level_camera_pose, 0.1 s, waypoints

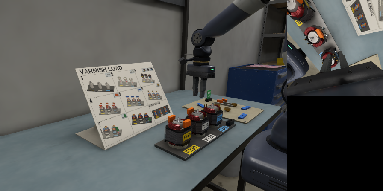R 231 192 788, -1 100 0, -54 0 84, 25. Base. Camera 331, 0 25 97, 100 0 0
R558548447499600500446500584025 B500500500

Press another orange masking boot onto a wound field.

R572553468499600500463500593025
